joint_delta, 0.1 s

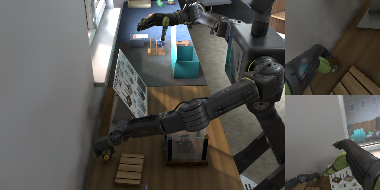R joints 95 59 -68 140 -140 67 -56, 455 -93 1277, 50 72 -47, 86 -36 35, 96, tips 15 -12 123, 21 106 124, 4 106 125, -13 107 122, -28 104 102. L joints 79 28 -112 52 108 -26 -11, 658 204 829, 0 -1 -100, -88 47 0, 11, tips 15 -28 124, 15 -63 125, 6 -45 63, -10 -41 56, -22 -41 51. Torso joints 459. Camera 480 1144 1754, 1 -84 -54, -100 0 -2

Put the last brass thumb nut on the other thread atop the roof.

R500500500501500501500500 L542552513586488466482489t501488497i502511497m500500500r500498499l500499499
